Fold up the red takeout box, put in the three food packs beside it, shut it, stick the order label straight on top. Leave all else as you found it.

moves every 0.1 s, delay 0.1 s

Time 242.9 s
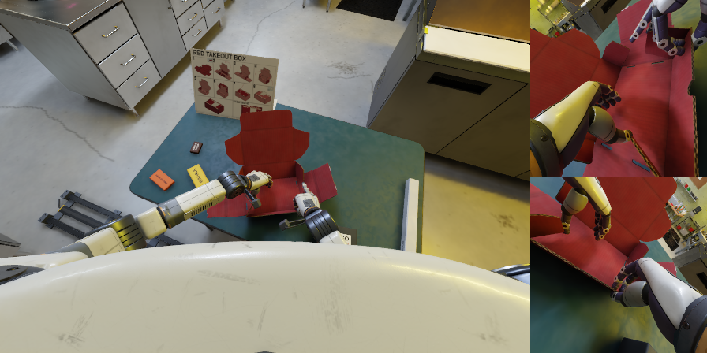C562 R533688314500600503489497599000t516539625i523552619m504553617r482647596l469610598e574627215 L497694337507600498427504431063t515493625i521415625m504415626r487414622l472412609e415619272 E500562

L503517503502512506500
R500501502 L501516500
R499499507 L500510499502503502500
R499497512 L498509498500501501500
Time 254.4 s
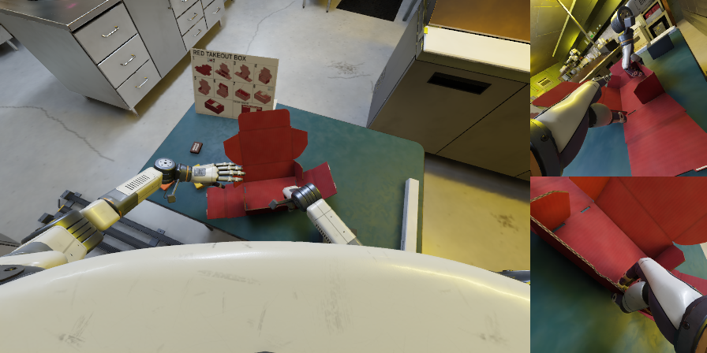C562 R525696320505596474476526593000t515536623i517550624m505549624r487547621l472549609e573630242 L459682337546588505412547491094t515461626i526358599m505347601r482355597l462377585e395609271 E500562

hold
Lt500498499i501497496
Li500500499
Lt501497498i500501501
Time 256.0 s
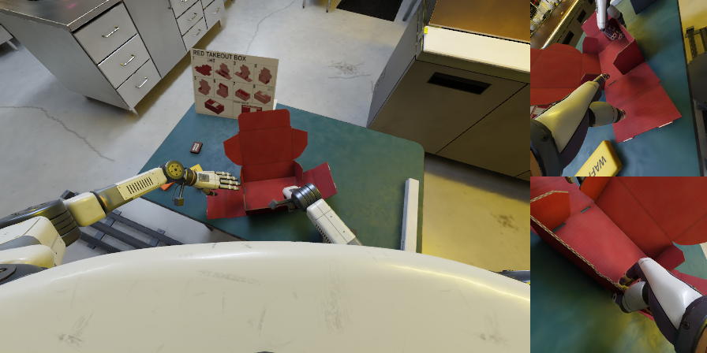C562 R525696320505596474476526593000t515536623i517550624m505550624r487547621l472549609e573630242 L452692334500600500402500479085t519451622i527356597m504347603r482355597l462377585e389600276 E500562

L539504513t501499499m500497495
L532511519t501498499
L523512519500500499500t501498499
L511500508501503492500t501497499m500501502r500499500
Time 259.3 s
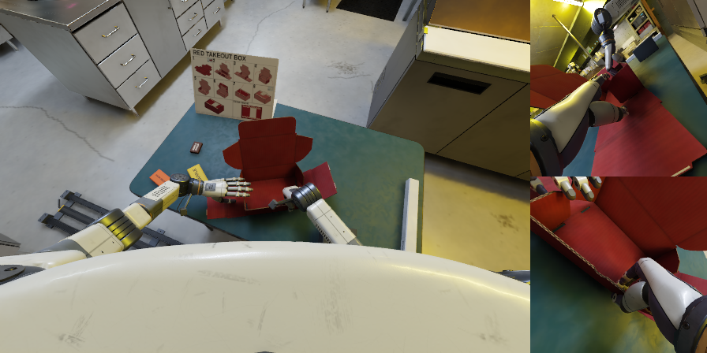C562 R525696320505596474476527593000t515536623i517550624m505550624r487547621l472549609e573630242 L467699330554584503416554502081t528447619i527356597m504347602r482351592l458377584e412617274 E500562

Lr500502503l505500502
L500501500t501501501r500501501l508501503
Lr500501501l509501502
Lt501501501r500501501
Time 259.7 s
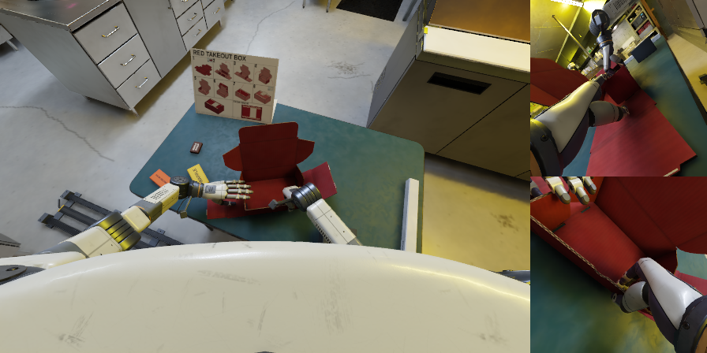C562 R525696320505596474476526593000t515536623i517550624m505550624r487547621l472549609e573630242 L467699328554584503416554502081t529448619i527356597m504347602r482354596l463377585e411618273 E500562

Lt501502501r500501501l500499499
Lt501501500l494499498
L501501500t501508502l494499498
L500503500503500501500t501508503l493498497
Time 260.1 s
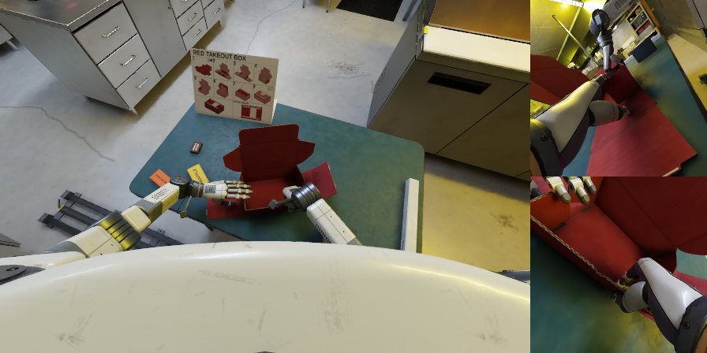C562 R525696320505596474476527593000t515536623i517550624m505550624r487547621l472549609e573630242 L467699328554584503416554502082t529448620i527356597m504347602r482355597l464376584e411618273 E500562

L500505499505499501500t501508502l493499497
Lt501509503l493499497
L500505500501500501500t500509503l496498497
Ll500497497
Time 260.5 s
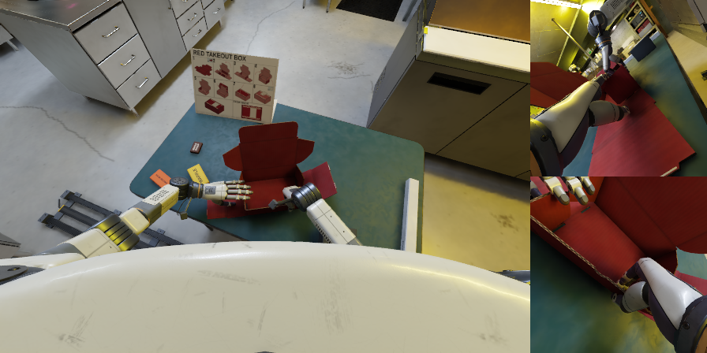C562 R525696320505596474476526593000t515536623i517550624m505550624r487547621l472549609e573630242 L467699328554584507416554504082t530448619i527356597m504347602r482355597l456376584e411618272 E500562

Ll505496496
Lt501509503l506498499
Ll506498498
L500501497497500503500l503501502
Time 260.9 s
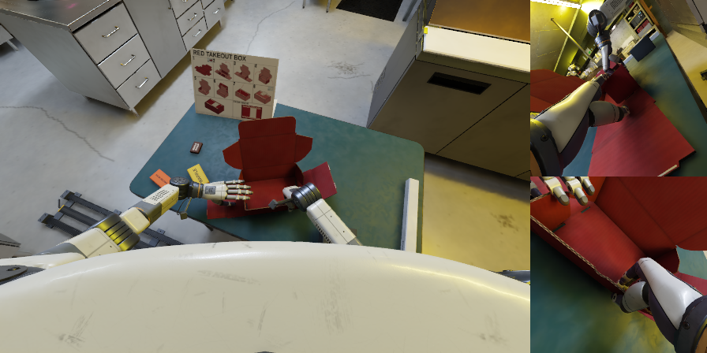C562 R525696320505596474476526593000t515536623i517550624m505550624r487547621l472549609e573630242 L467699329554584507416554504081t530448619i527356596m504347602r482355597l459373580e411618272 E500562

L498497494492500506500l500500501
L497497489489499507500t501509503l497501500
L498499485489499504500t501509503l495500499
L500502485491499501500t501509502l493499497
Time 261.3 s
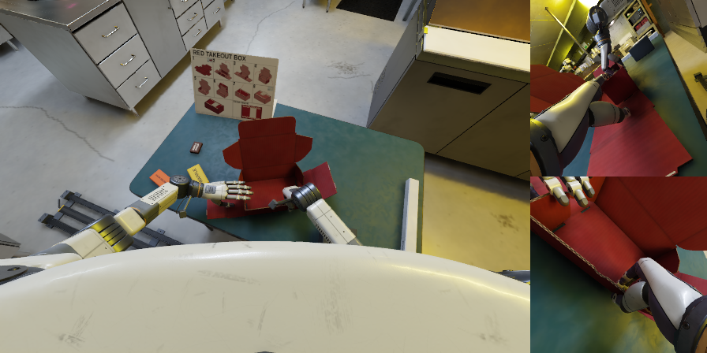C562 R524696320505596474476527593000t515536623i517550624m505550624r487547621l472549609e573630242 L466698326549587500413549500087t530453621i527356596m504347602r482355597l461374581e407617271 E500562

L502505487493500499500
L503507492497500497500t501506502l497498497
L503509495500500496500
Lt510489495l508503506
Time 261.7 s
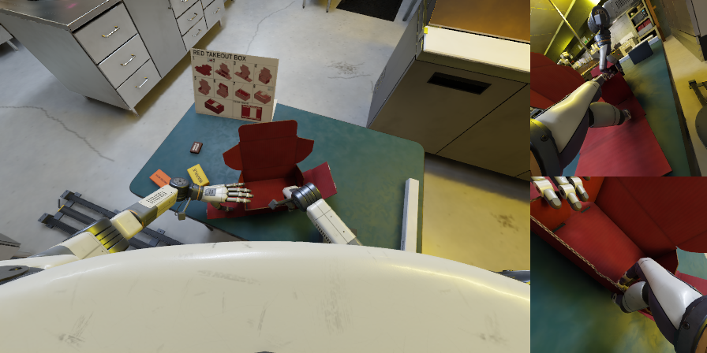C562 R525696320505596474476526593000t515536623i517550624m505550624r487547621l472549609e573630242 L466699322550586493414550495089t528455620i527356596m504347602r482355597l454373578e406617269 E500562

L503507498t509490496l507504507
Lt508493497l507505508
Lt503497499i500502502l503504505
Lt502499499i501503503l500504504
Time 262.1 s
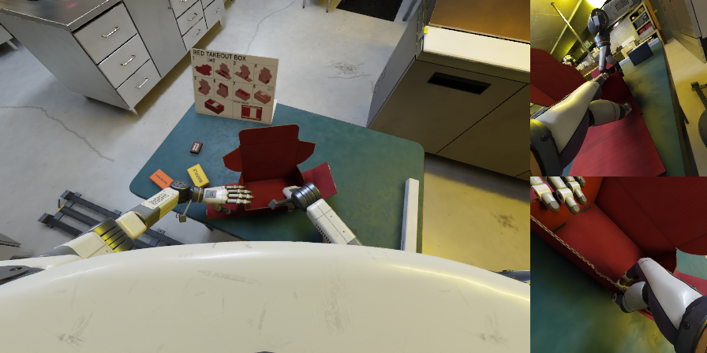C562 R525696320505596474476526593000t515536623i517550624m505550624r487547621l472549609e573630242 L467700321553585494415552496079t538445616i526355595m504347602r482355597l462375583e409618269 E500562

Lt501500499i502504504l497503502
Lt504503501l498501501
Lt509495497i501502503l498501501
Lt519479485i500501501l498501501
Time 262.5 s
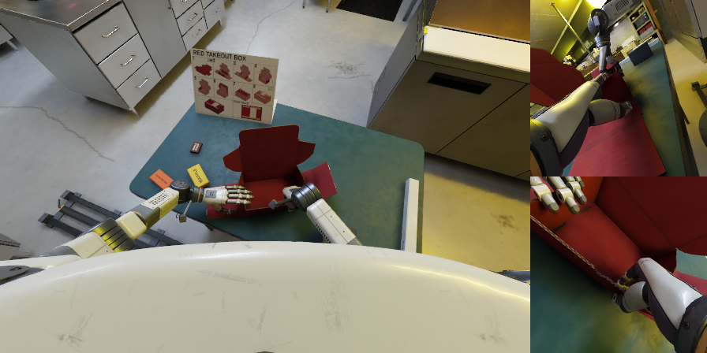C562 R525696320505596474476526593000t515536623i517550624m505550624r487547621l472549609e573630242 L467700321553585494415553496079t541445616i527357597m504347602r482355597l462377585e409618269 E500562

Lt519464471i500500501l498501501
Lt510460464i500500501l498500500
Lt497472475l499500500
Lt494484484i500501500l499500500
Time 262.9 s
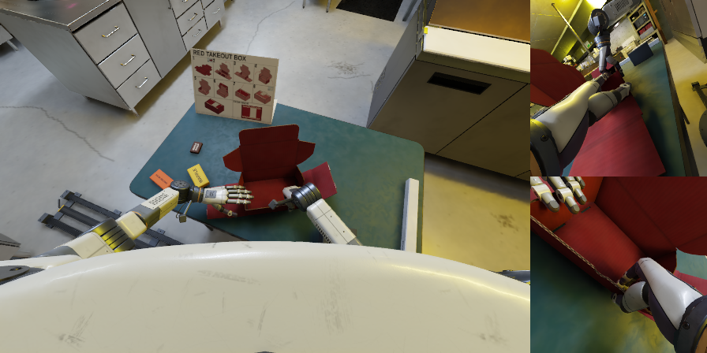C562 R525696320505596474476526593000t515536623i517550624m505550624r487547621l472549609e573630242 L467700321553585494415553496048t564413591i527354595m504347602r482355597l461377585e409618269 E500562

Lt494493494i500502502
Lt497496497
Li501502502
Li501503503l499501501
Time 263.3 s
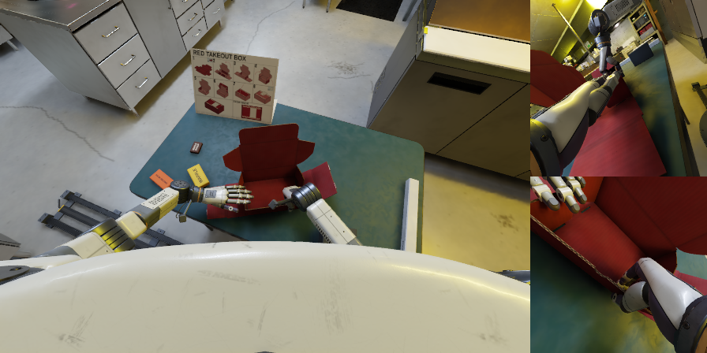C562 R525696320505596474476527593000t515536623i517550624m505550624r487547621l472549609e573630242 L467700321553584494415553495031t556396575i526355595m504347602r482355597l460377584e409618269 E500562

L501499499498499500500
L504488497494496496500i501502502
L508480498490493493500i501503502
L514478503488489493500i501499497e490499489
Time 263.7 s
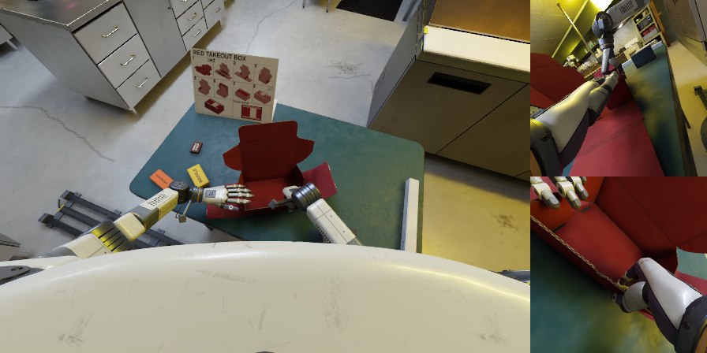C562 R525696320505596474476527593000t515536623i517550624m505550624r487547621l472549609e573630242 L469696320558581491418557488028t555396575i527360601m504347602r482355597l460377585e407618267 E500562

L517482509488486495500i500497496e493499492
L520485511489485496500i500497496l501500500
L520487517489485496500
L520490528490487496500i500497496
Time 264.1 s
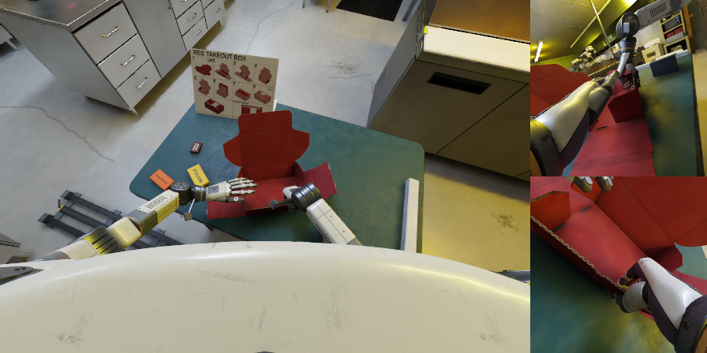C562 R525696320505596474476527593000t515536623i517550624m505550624r487547621l472549609e573630242 L475690323564577491425558468028t555396575i527360601m504347602r482355597l460378585e405618264 E500562

L519497538491488497500
L517509541493490498500
L513517531495493498500
L507515513498498499500
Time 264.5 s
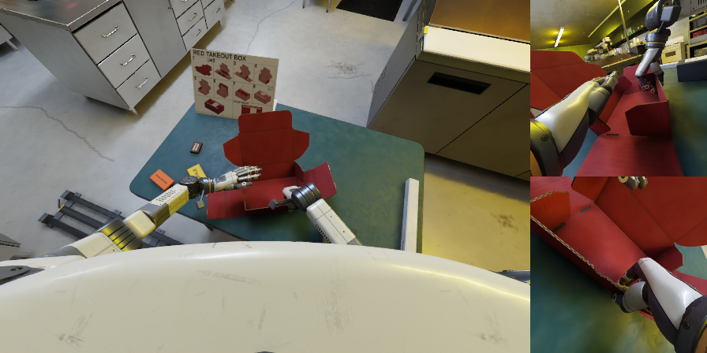C562 R525696320505596474476527593000t515536623i517550624m505550624r487547621l472549609e573630242 L482691338568573492434556450028t556396575i527360601m504347602r482355597l460378585e417620272 E500562

L501509498501503501500
L496506489505507502500
L495506487507510502500
L495507486508512502500
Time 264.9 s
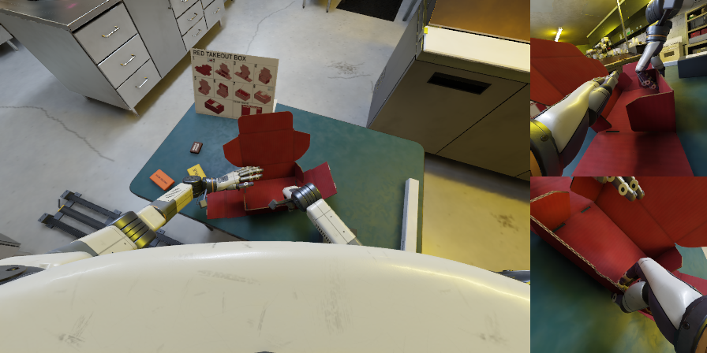C562 R525696320506596474476526593000t515536623i517550624m505550624r487547621l472549609e573630242 L482694336567574491430558457028t556396575i527360601m504347602r482355597l460377585e419620274 E500562

L497507487508513502500
L497509488508514502500
L497510489508513501500l499500501
L497511490508513501500
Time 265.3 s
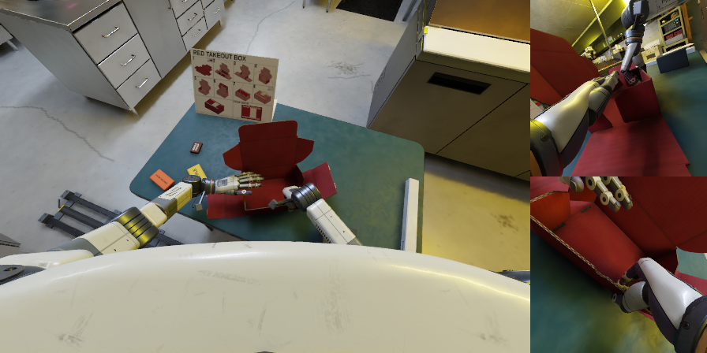C562 R525696320505596474476526593000t515536623i517550624m505550624r487547621l472549609e573630242 L480696331563577489423560477028t556396575i527359601m504347602r482355597l460376584e422619278 E500562

L498511491506511501500
L499510493504507501500l499500500
L500508495501504500500l499501502
L500507496499502500500
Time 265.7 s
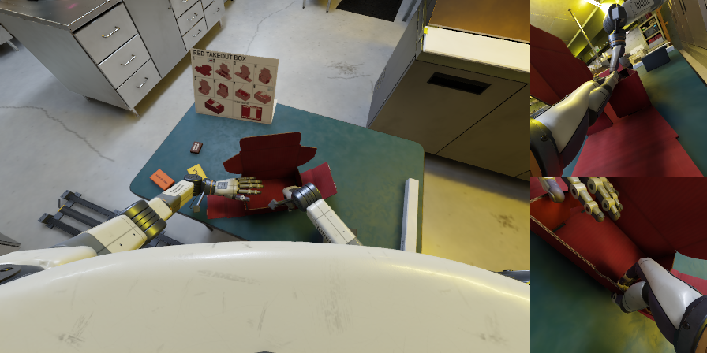C562 R524696321505596474476526593000t515537623i517550624m505550624r487547621l472549609e573630242 L479699329562578490421561491028t555396575i527359601m504347602r482355597l460375583e425619281 E500562

Ll499502502
Ll499501501
Ll499502501
Rt501520492i502486494m500495498r500499499 Ll500503502
R501503499t500508497i502494498m500498499r500499500 Lt501500500l500503503
R501501499t500499500i499501500m500501500r500501500l500501500 Ll499501501
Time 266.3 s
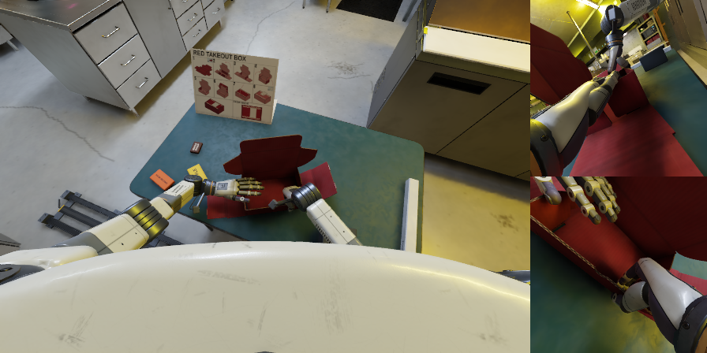C562 R525696321506596474476526593000t515536623i520551624m505550624r487547621l472549609e573630242 L479699329561578489421561491028t555396574i527359601m504347602r482355597l460378584e426618282 E500562

R500499498502500500500t499497500i496502499m500503500r500503500l500503500 Ll499500500
R500495497507499501500t499496500i497504499m500505500r500504500l500505500 Ll499501501
R501478497508498501500t499485501i498517501m500515501r499523500l499521501 L500503499t501501501l499500501
R502458498506496501500t500475501i499530500m500527502r500534501l500530501
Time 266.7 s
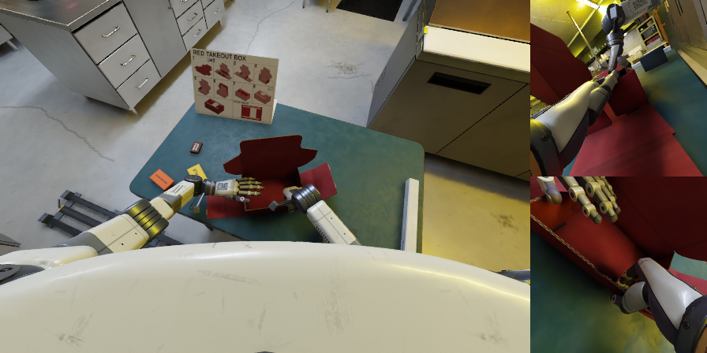C562 R525694320505598479475522594006t515533623i517554624m505554624r487551621l472553609e575630238 L479699329562578489421561492028t557396573i527359601m504347602r482355597l460377584e426619281 E500562

R504444501504495501500t500472501i499532501m500529502r500535500l500534500 Ll500501502
R507442501503493502500t500482500i502521500r501522500l500523498 Lt499501501l500504504
R516453502503489503500i503511500m500512499r501510499l501511498
R526468504504483505500m500506499l501503499 Lt498500502l500503504
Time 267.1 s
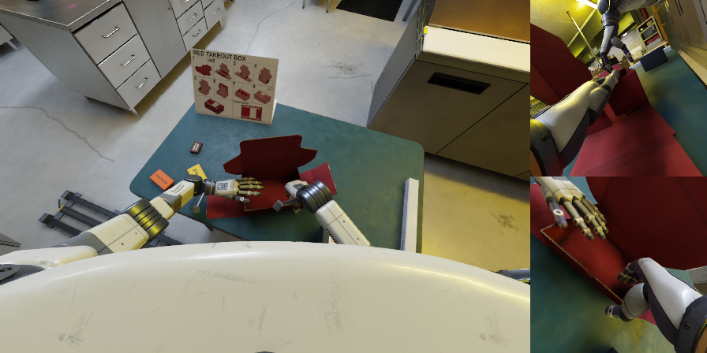C562 R526677320505599485470516594063t515506624i517585625m504583626r487587622l471588610e580629237 L479699329562578489421561492029t558396574i527359601m504347602r482355597l460377585e426618282 E500562

R534480506504480506500i503502500l501503499
R535486507504480506500i502501500 Lt496499502
R535488508504480506500 Lt498500501l499503503
R535490508505480506500 Ll500504504
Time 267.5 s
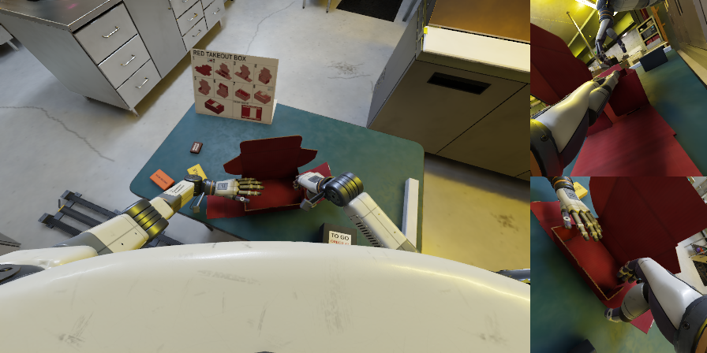C562 R538666322501600492445507583070t515504624i521589625m504589625r488590621l472591608e603619240 L479699329562578490421561492028t556396575i527359601m504347602r482355597l461378587e425619282 E500562

R536492509505480507500 Lt500501501l499503503
R538494510504480507500 Lt499500501l499501501
R541497511504480506500 Ll499499498
R542500512504480506500 Ll499499498
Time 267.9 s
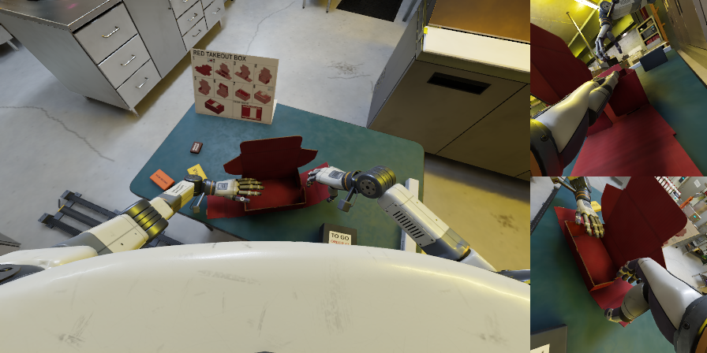C562 R552663325494600498425497566070t515504624i521589625m504589625r488590621l473591608e619605244 L479699329562578490421561492028t556396575i527359601m504347602r482355597l461379588e425619282 E500562

R544503513505480506500 Lt499500500
R544504514505479507500e506491510 Lt501500500
R545504514505479507500e499500512 Lt500500501l499501501
R543505513505479507500
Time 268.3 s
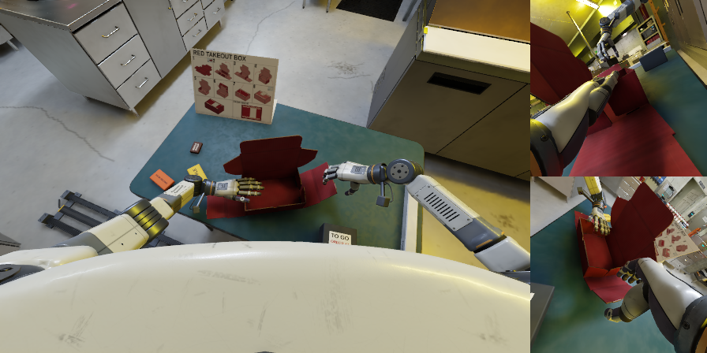C562 R569664330486599501411487543070t515504624i521589625m504589625r488590621l473591608e623600248 L479699329561578489421561492028t556396574i527359600m504347602r482355597l460377585e426618282 E500562

R543505514505479506500 Ll499501502
R543504514505480506500 Lt496499501
R530503510503486504500 Lt495499501l499501501
R515502505 Lt500501500l499501501
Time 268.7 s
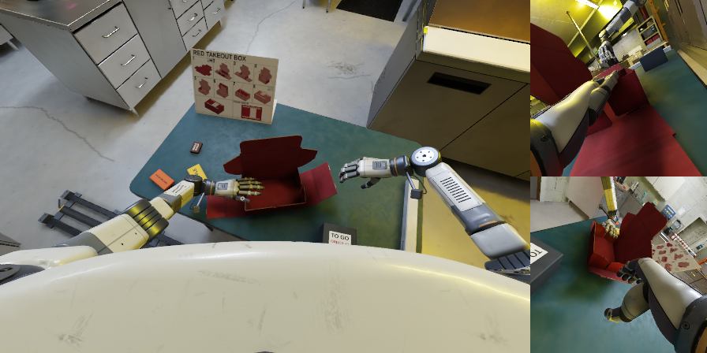C562 R583665334478597503405478520070t515504624i521589625m504589625r488590621l473591608e621601254 L479699329562578489421561492029t556396575i527359600m504347602r482355597l460377585e426619282 E500562

R502502502500498500500 Lt500501500
R500501501500499499500 Lt501500500
Lt503501501
Lt502501501l500502502
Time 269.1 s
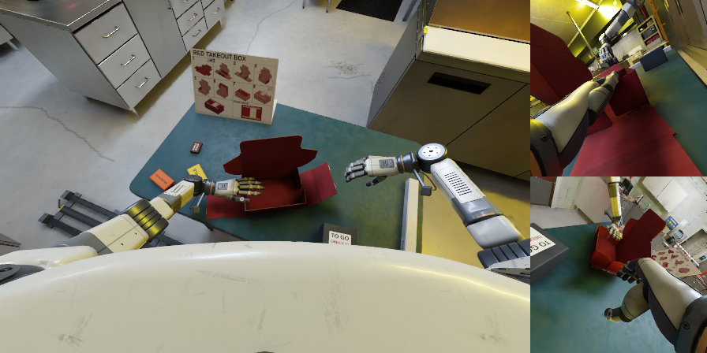C562 R586665335476597503404475514070t515504624i521589625m504589625r488590621l473591608e620601257 L479699329562578490421561492028t555396574i527359600m504347602r482355597l460376584e426619282 E500562

Lt499500501
hold
R500507501500500501500 Lt497500501
R500528502500500503500 L500503500499500501500t498500501
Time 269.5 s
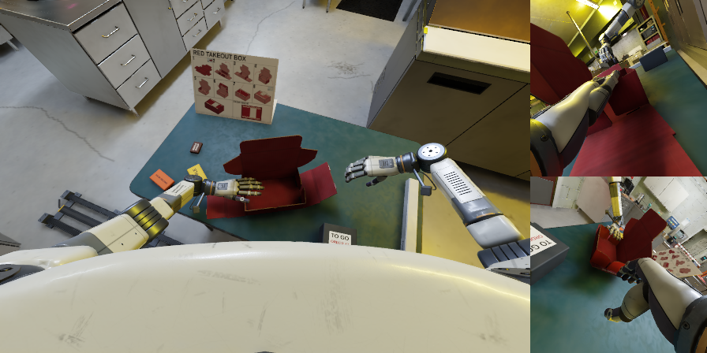C562 R587665335476597503404476513070t515504624i521589625m504589625r488590621l473591608e620601257 L479699329561578489421561492028t557396574i527359600m504347602r482355597l460377585e426618282 E500562

R497549502500499505500 Lt498500501
R490559502501498506500 L500503500499500500500
R482550502501497507500
R469523502500496508500
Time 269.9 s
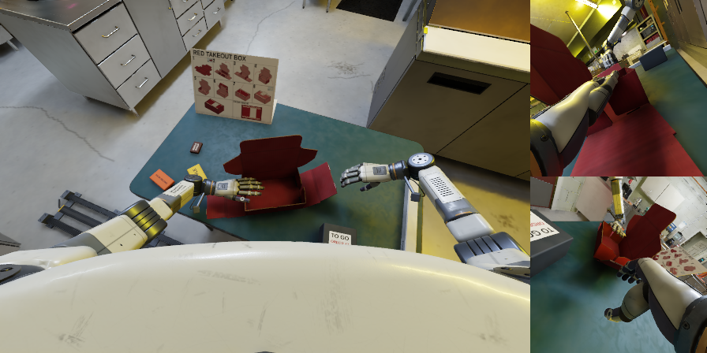C562 R584682335469595503406469512070t515504624i521589625m504589625r488590621l473591608e609610265 L479699329561578490421561492028t555396574i527359600m504347602r482355597l460378585e425619281 E500562

R460495503499495509500
R457477504498493509500
R460473503496492509500e495500507
R459474502495491507500 Lt499501502
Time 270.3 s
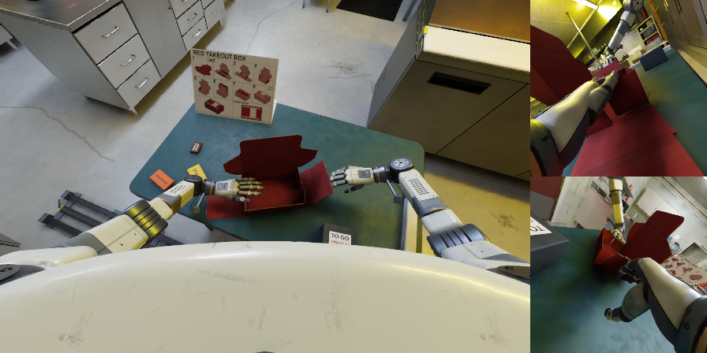C562 R572682336460592500409460507070t515504624i521589625m504589625r488590621l473591608e605612267 L479699329561578490421561492028t555396574i527359600m504347602r482355597l460378585e425619281 E500562

R456478500494491504500
R452484499495492501500m500501500
R450490498495492498500 Lt498500501
R449499498496491495500
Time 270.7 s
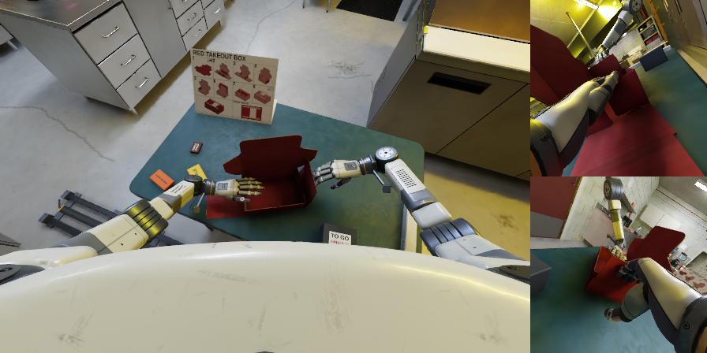C562 R553672335455589488411455498070t515504624i521589625m504589625r488590621l473591608e601613271 L479699329561578490421561492028t555396575i527359600m504347602r482355597l460378585e425619281 E500562

R452509499497491493500 Lt500500501
R458523499499492491500 Ll500500501
R466529499500493490500 Lt499500501
R480522499m500504501 Lt499500501
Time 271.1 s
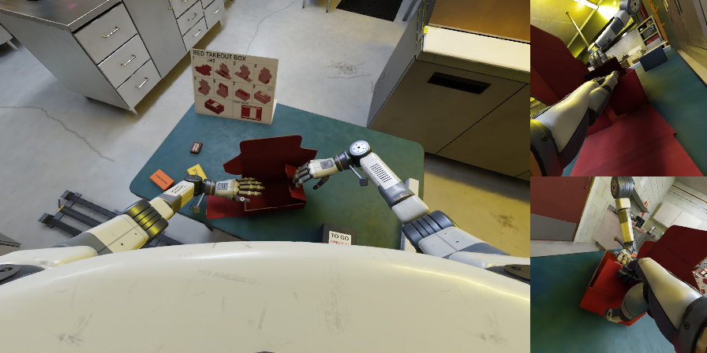C562 R536677334466592481407464490069t515504624i521589625m504587625r488590621l473591608e591616277 L479699329562578490421561492028t556396575i527359600m504347602r482355597l460377585e425619281 E500562

Lt500500501l500501501
Lt499500500
Lt500501500l499501501
Lt499500500
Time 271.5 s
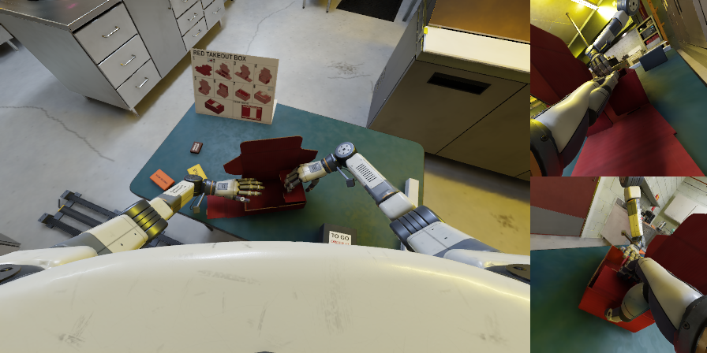C562 R533681334470593481406467487071t515504624i521589625m504590625r488590621l473591608e590616278 L480699329562578491421561493028t555396575i527359600m504347602r482355597l461377586e425619281 E500562

Lt499500501
Lt502501501
Rt500504500i500497500m500498500r500497500l500498501 Lt501501501l499500499
R499506502500498499500t500507500i500494500m500495500r500494500l500495501 Lt499500501
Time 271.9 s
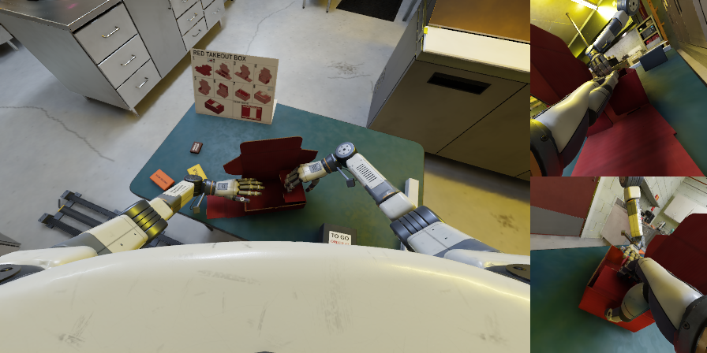C562 R533681334470593481406467487071t515504624i521589625m504591625r488590621l473591608e590616278 L480699329561578491421561493028t556396574i527359600m504347602r482355597l460377586e425619281 E500562

R497513503500496498500 Ll499500499
R497518503500496498500t500506500i500494500r500495500l500496500 Lt498500501
R499519502t500505500i500495500m500495500r500495500l500496500 Ll498499498
R500517502t500504500i500495500m499500500r500499500l500496500 Ll498499497
